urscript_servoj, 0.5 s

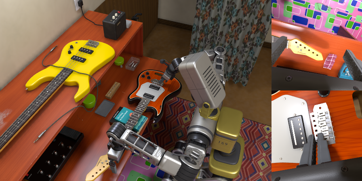R joints 127 86 -124 132 -106 70 -128, 403 -324 94, 48 2 -88, -6 -100 -6, 5. L joints 3 133 10 90 134 -100 7, 340 416 321, 0 0 -100, 0 100 0, 110. Torso joints 226. Base. Camera 28 902 1368, 29 -62 -73, -92 -39 -3
servoj([2.2193, 1.5023, -2.1654, 2.2998, -1.8521, 1.2208, -2.2268]) # right
rq_move(243) # right
servoj([0.0512, 2.3294, 0.1685, 1.5755, 2.3430, -1.7401, 0.1205]) # left
rq_move(0) # left
set_torso([0.226])
set_base([0.000, 0.000, 0.0000])

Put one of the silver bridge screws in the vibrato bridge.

servoj([2.2016, 1.4995, -2.1751, 2.3045, -1.8808, 1.2055, -2.2134]) # right
rq_move(254) # right
set_base([0.000, 0.000, -0.0002])
